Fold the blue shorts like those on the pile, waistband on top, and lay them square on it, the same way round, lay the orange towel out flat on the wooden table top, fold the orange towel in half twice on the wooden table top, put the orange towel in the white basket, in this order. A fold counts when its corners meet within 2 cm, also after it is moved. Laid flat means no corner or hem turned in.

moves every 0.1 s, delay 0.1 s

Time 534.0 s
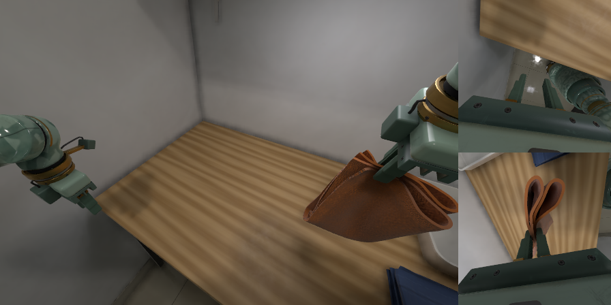C540 R567555300512597521451524416009e626507258 L412596308500600500592500461035e367543251 E500540

R503500494500501500500 B503499505
R502499496 B502499503
R501499498
hold
R500499499
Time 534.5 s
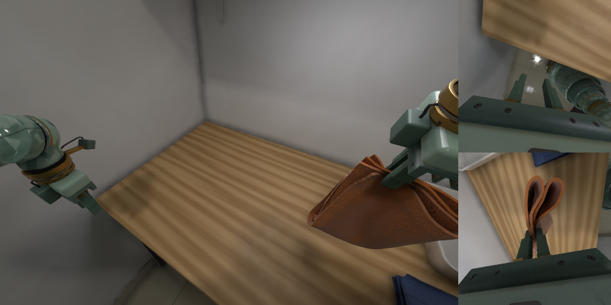C540 R568555298512597520450524417009e627508256 L412596308500600500592500461035e367543251 E500540

hold
hold
hold
E497499
E481498
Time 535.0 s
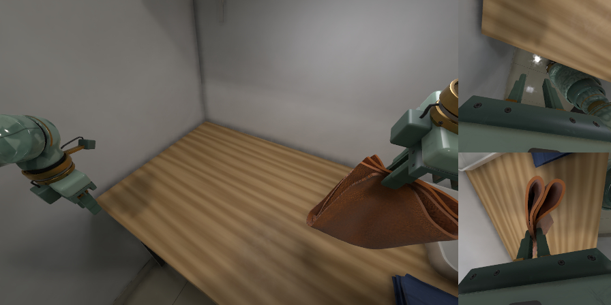C540 R568555298512597520450524417009e627507256 L412596308500600500592500461035e367543251 E500540

E452496
E417493
E388490
E370489
E366489
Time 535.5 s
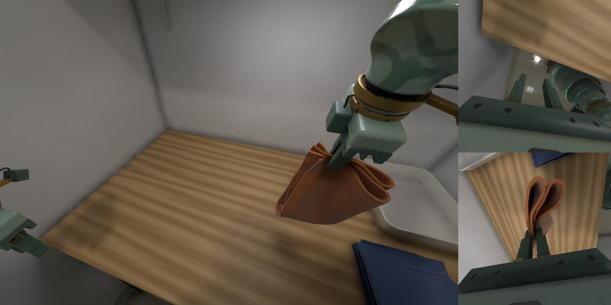C538 R545555314506597523476524406009e614508292 L393597278500600500599500490035e367544211 E483539

E377490
E402492
E437494
hold
hold
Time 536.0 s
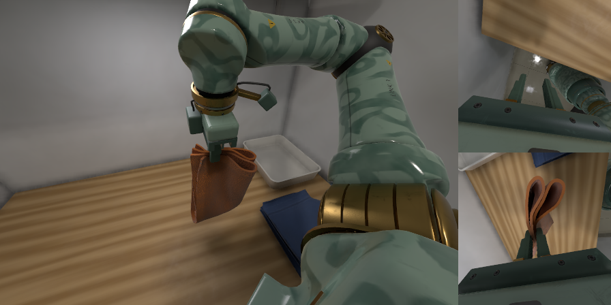C535 R490556323492597522535524409009e558509344 L385598207500600500587500549035e402545136 E448536

hold
hold
hold
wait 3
R502500503
R504500506
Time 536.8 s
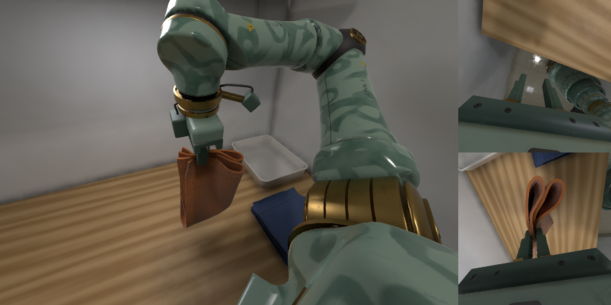C535 R485556323491597522539524411009e553509347 L386598201500600500585500552035e406545132 E446535

R505499508501500501500e506510503
R505499510502500501500e506512504
R506500512e507512503
R506500513502500500500e508512503
R507501515e510512502
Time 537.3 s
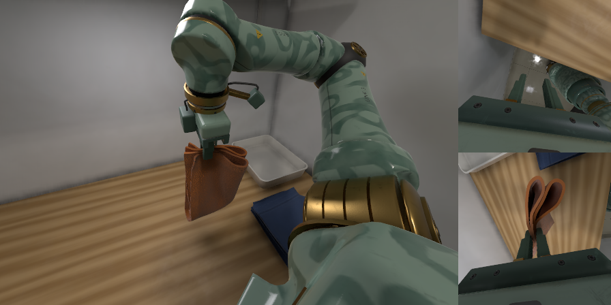C535 R488557328490597523539525411009e557514348 L386598201500600500585500552035e406545132 E446535

R508500516502500501500e511513501
R509500517503500501500e512514501
R510500518e511514500
R510500519502500501500e513515499
R510500521503500501500
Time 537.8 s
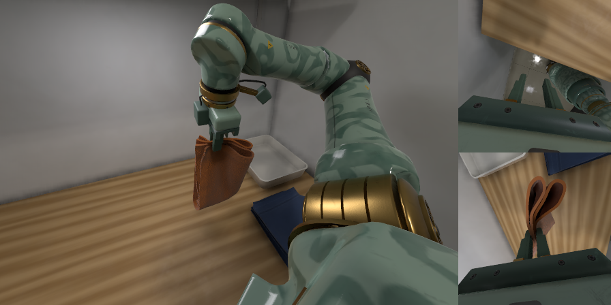C535 R493557338489596525538528412009e563522349 L386598201500600500585500552035e406545132 E446535

R511501522
R511501522503500501500
R512500522503500501500
R513500523503500501500
R513500524503500501500
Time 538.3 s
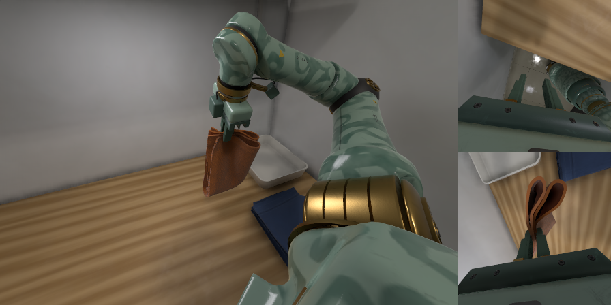C535 R498558349487595528538531413009e571530348 L386598201500600500585500552035e406545132 E446535

R513500525503500501500
R514500525503500501500
R515501525
R515501525503501500500
R516501526503501500500
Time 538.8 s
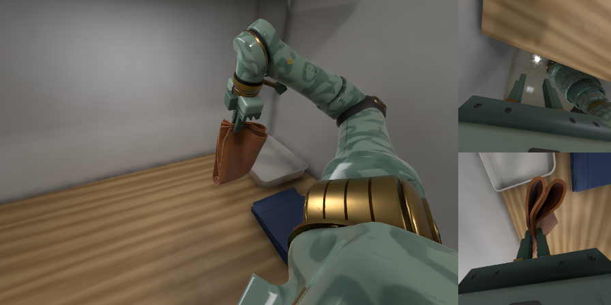C535 R506558364486594531538535414009e578539345 L386598201500600500585500552035e406545132 E446535

R516500526503500501500
R516500526
R516500526503500501500
R516500526e508505496
R516500527503500501500e507502495
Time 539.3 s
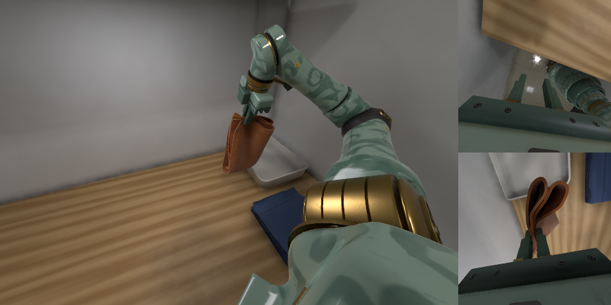C535 R513559377484593534537538415009e582545343 L386598201500600500585500552035e406545132 E446535

R516500527e505503496
R516499527503500501500
R515499527
R514500527503501501500
R514500528
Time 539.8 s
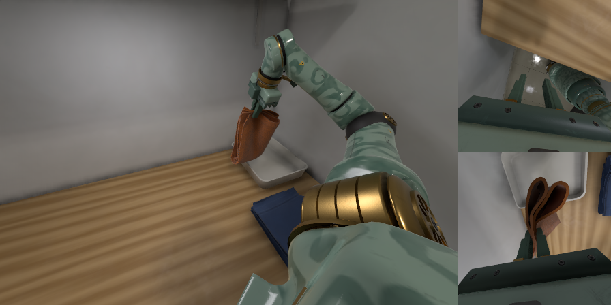C535 R522560394483591537537541416009e584547341 L386598201500600500585500552035e406545132 E446535

R514499528503500501500
R513498529
R512499529
R511499528503500501500
R510499528
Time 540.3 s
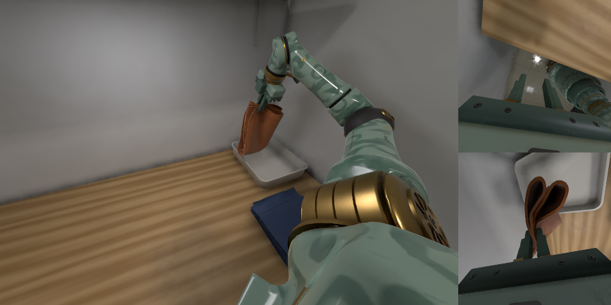C535 R529560410482590539536543417009e583545342 L386598201500600500585500552035e406545132 E446535

R509499528
R508501527502500500500
R507502525503500501500
R505503523503501501500
R504504521
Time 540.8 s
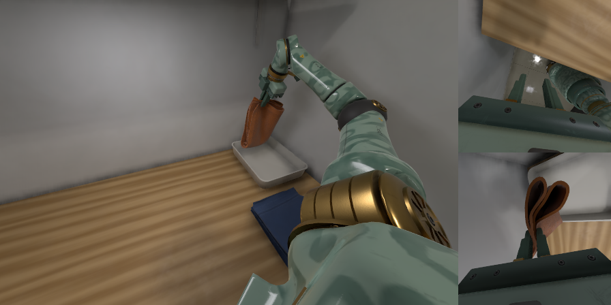C535 R534561424481589542536546419009e579541344 L386598201500600500585500552035e406545132 E446535

R503507519502500500500
R502508517502500501500
R501509514502500501500
R500510512
R500511511
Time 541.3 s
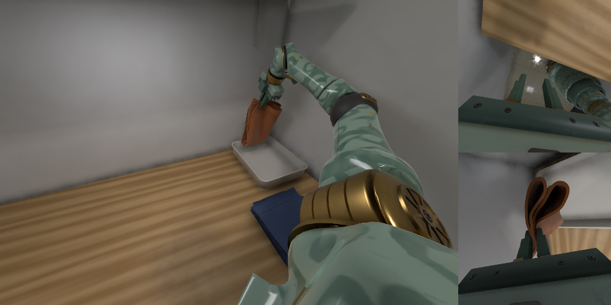C535 R534566434481588543536547419009e574539347 L386598201500600500585500552035e406545132 E446535

R500510509
R500510507
R500509506502500501500
R500507505
R500506504
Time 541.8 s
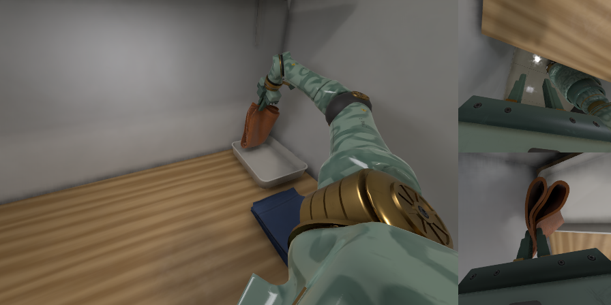C535 R534571438480588544535548420009e572538348 L386598201500600500585500552035e406545132 E446535

hold
hold
hold
R500499500
hold
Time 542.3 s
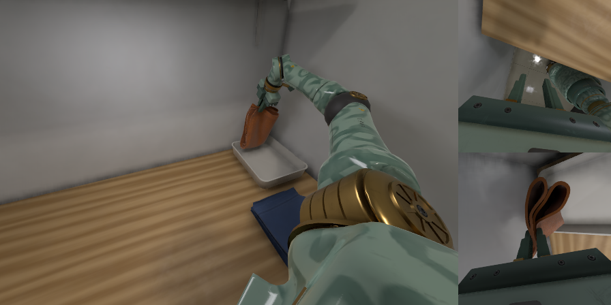C535 R534573439480587544535549420009e571538349 L386598201500600500585500552035e406545132 E446535

hold
hold
hold
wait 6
R501502499
R501505498
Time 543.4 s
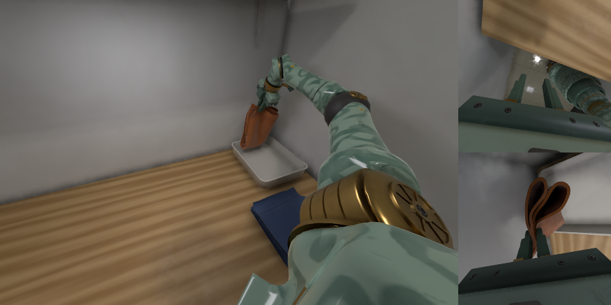C535 R534573439480587544535549420009e571538349 L386598201500600500585500552035e406545132 E446535

R501507498
R501508497
R501508497
R501509497
R502510496
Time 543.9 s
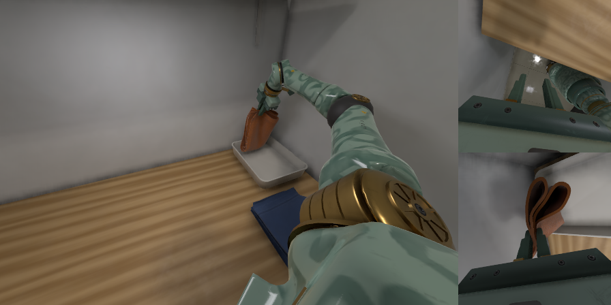C535 R534577438480587544535549420009e573540348 L386598201500600500585500552035e406545132 E446535

R502510495
R502510494
R502511494
R503511493
R503511492
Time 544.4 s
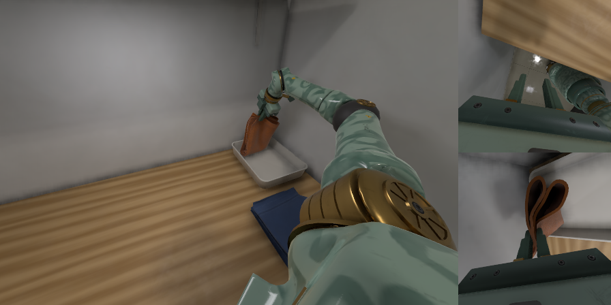C535 R535583436480587545535549420009e577542346 L386598201500600500585500552035e406545132 E446535

R504511491
R503511490
R504511489500500500500
R504510489
R504510489
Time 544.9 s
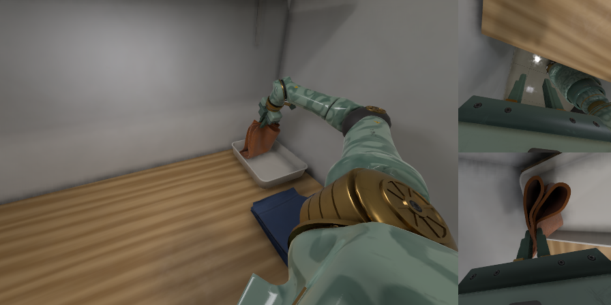C535 R537590431480587544535549420009e582545342 L386598201500600500585500552035e406545132 E446535

R504511488
R504511488
R504511488
R504511488
R504511488
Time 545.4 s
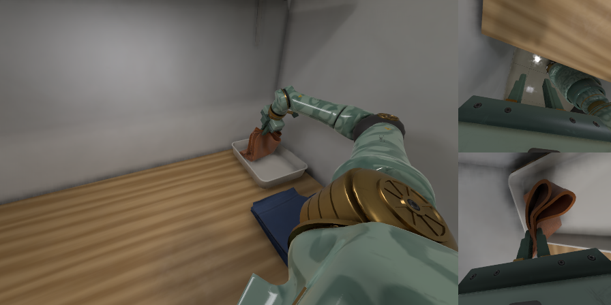C535 R539596424480587544535549420009e588548338 L386598201500600500585500552035e406545132 E446535

R504511488e508507492
R503511488e507508493
R503511489e508507491
R503511489
R503510489
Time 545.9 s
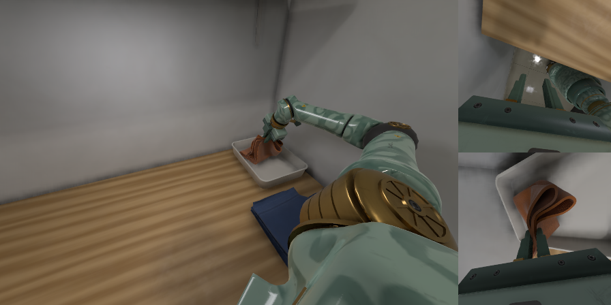C535 R541603418480587544535548420009e593551333 L386598201500600500585500552035e406545132 E446535

R503510489
R503510490
R503510490
R504510490
R503509491
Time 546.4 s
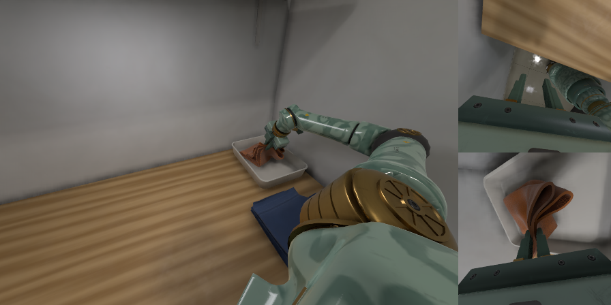C535 R543609412480587544535549420009e596553329 L386598201500600500585500552035e406545132 E446535

R502509491
R502509492
R502508492e503505495
R503507492e503505495
R502506493e503504495
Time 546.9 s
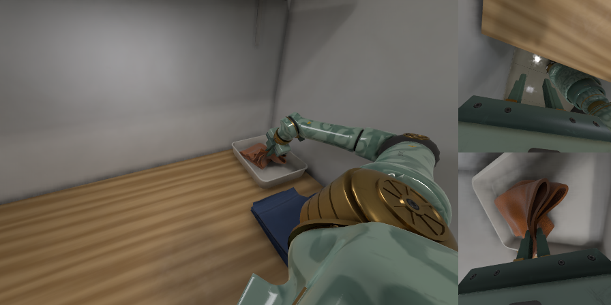C535 R544614407480587544535548420009e599555326 L386598201500600500585500552035e406545132 E446535

R502506494e503504495
R502505495
R502505495
hold
hold
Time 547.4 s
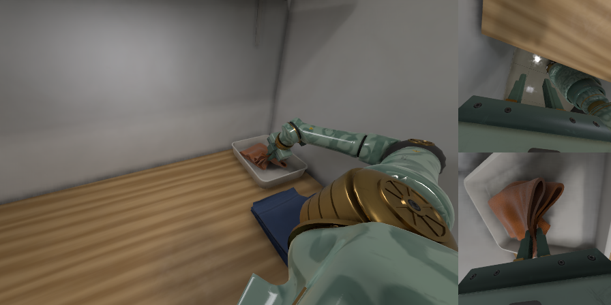C535 R545617404480587544535549420009e600556324 L386598201500600500585500552035e406545132 E446535

hold
hold
R500499498
R501500496
R502500495
R502500494
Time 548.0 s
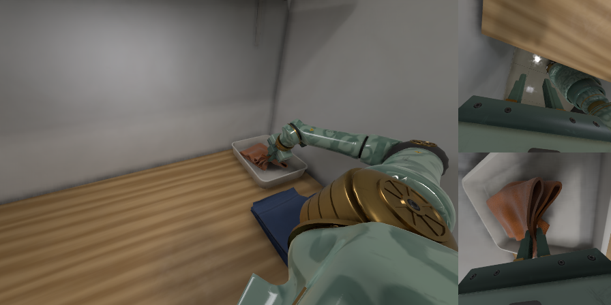C535 R545617403480587544535549420009e601556323 L386598201500600500585500552035e406545132 E446535

R502500493
R501500493
R502500492
R503500492
R502500492
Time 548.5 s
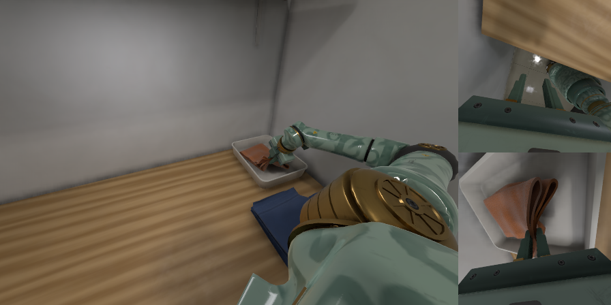C535 R547618399480587544535549420009e603557320 L386598201500600500585500552035e406545132 E446535

R502501492
R502502492
R503502493
R502502494
R502502494e502503495
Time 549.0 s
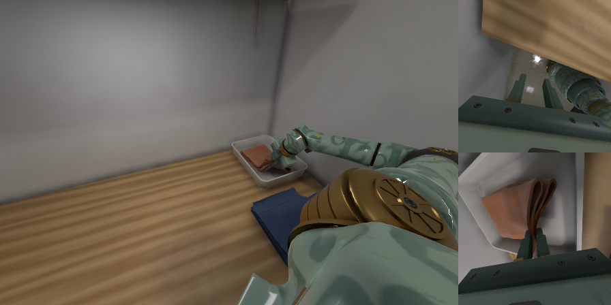C535 R548619395480587544535549420009e605557317 L386598201500600500585500552035e406545132 E446535

R502502495e502503495
R501501496e501502497
Re501501498
hold
hold
hold
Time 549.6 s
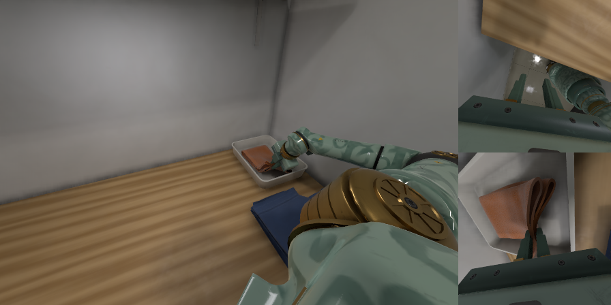C535 R548620393480587544535549420009e606558315 L386598202500600500585500552035e406545132 E446535

R501501499
R501502499
R501504499
R501505498
R500506498
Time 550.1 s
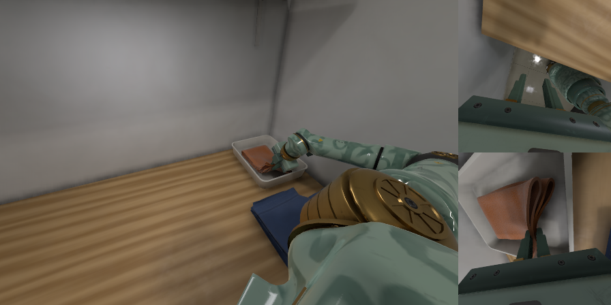C535 R549621393480587544535548420009e606558315 L386598201500600500585500552035e406545132 E446535

R500506498
R501507498
R501508498e500504498
R500507498e499506499
R500507498e499504500
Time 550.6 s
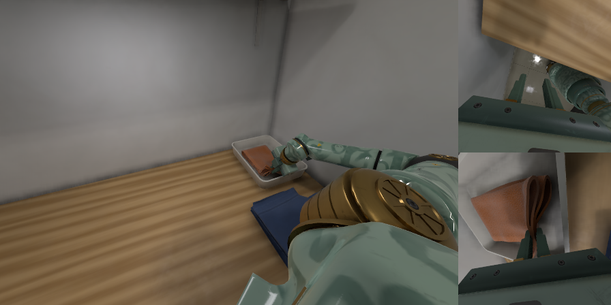C535 R549625392480587544535549420009e606559314 L386598202500600500585500552035e406545132 E446535

R500506499e499503500
R500505499e499503500
R501505499
R501504500
hold
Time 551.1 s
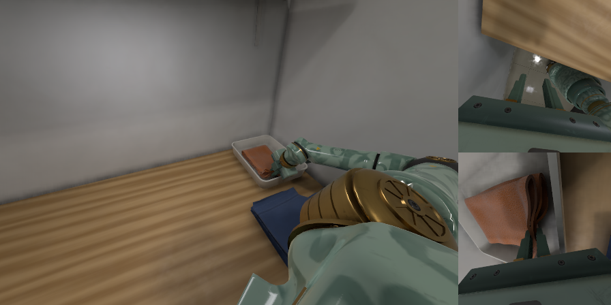C535 R549629391480587544535549420009e606561314 L386598201500600500585500552035e406545132 E446535

hold
hold
R500499500500501500510
R499499501500501499513
R500499500498500499500
R501499499496500498504
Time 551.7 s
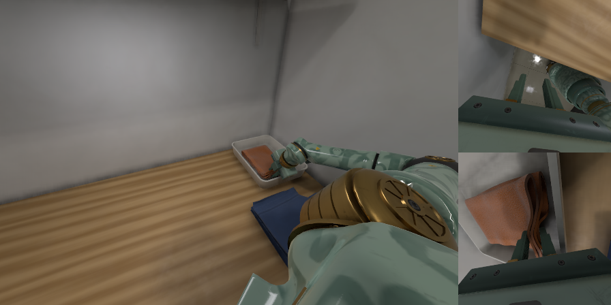C535 R549629391481588544535548420022e605560315 L386598201500600500585500552035e406545132 E446535

R501498499495500498500
R500498499494500498504
R500498498493500497500
R500497498493500497504
R501496498493499497500
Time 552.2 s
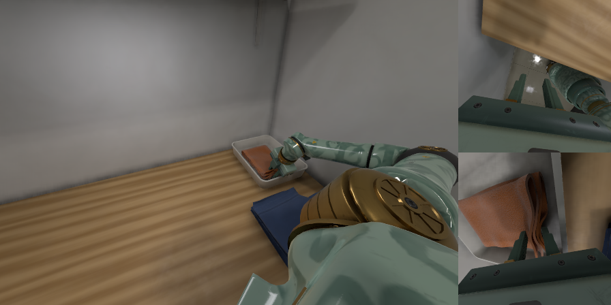C535 R549628391485592535537538415030e603557319 L386598201500600500585500552035e406545132 E446535

R502496498493499497504
R501495498493500497500
R501494497492500497500
R501491497492500497500
R501488497494500497500
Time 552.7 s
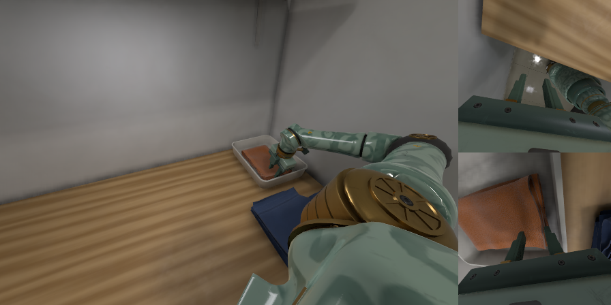C535 R550626389490597522539524411038e601553324 L386598201500600500585500552035e406545132 E446535

R501486497496500498500
R501485498e501500499
R500485500
R500486502
R500489502
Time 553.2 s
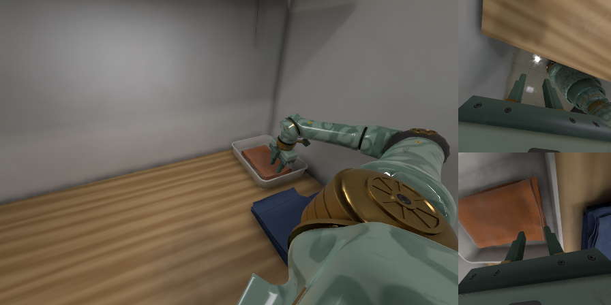C535 R550618389493599516540517410038e600551326 L386598201500600500585500552035e406545132 E446535

R499493501
R499496501
hold
hold
hold
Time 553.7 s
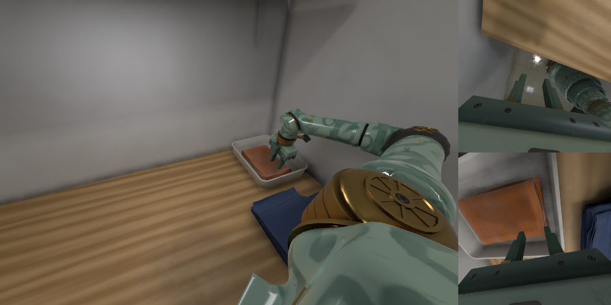C535 R549615389493599516540517410038e600550326 L386598201500600500585500552035e406545132 E446535

R498501499500500500497
R495502497499500500493
R493504496498500499500
R493505496497500499494
R492505496497500499500
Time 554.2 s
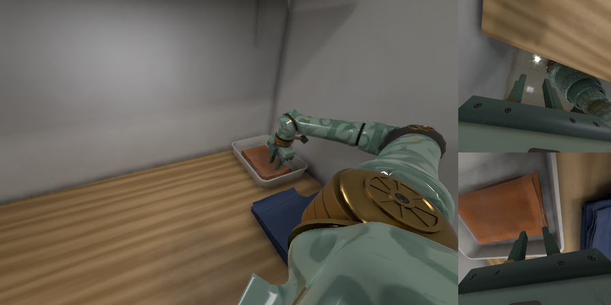C535 R547616388494599514540515410025e599549327 L386598201500600500585500552035e406545132 E446535

R492505496497500499494
R493506496497500498500
R494508496497500498495
R495508496497500499500
R496508497497500499493
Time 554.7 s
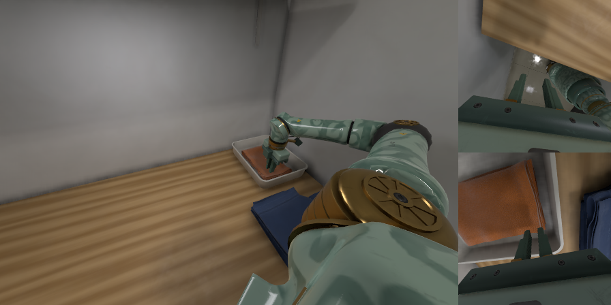C535 R543620386497600508540508409014e595548331 L386598201500600500585500552035e406545132 E446535

R497510497
R497511498498500500500
R499510498498500500500
R500510498498500499500
R499508498
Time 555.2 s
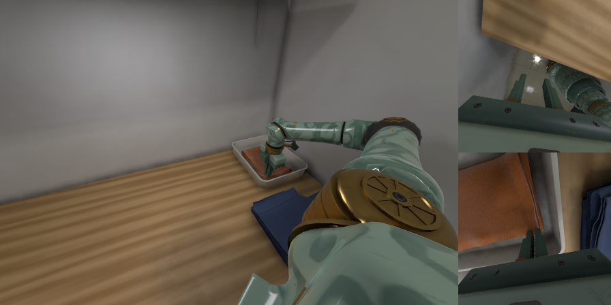C535 R542626385498600503540504408005e593548334 L386598201500600500585500552035e406545132 E446535

R499507498
R500506498e499503499
R501505499e501504498
R501504499
R500504499
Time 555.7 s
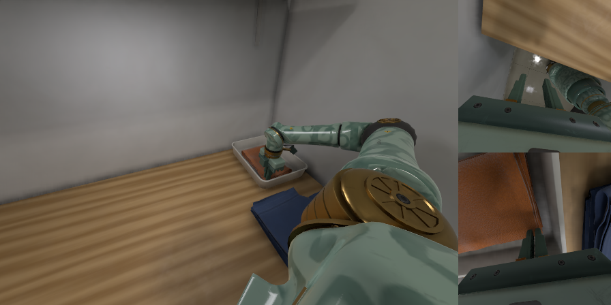C535 R542629384499600503540503408005e591549335 L386598201500600500585500552035e406545132 E446535

R500504499
R501504499
R501503499
R500502499
R500502499
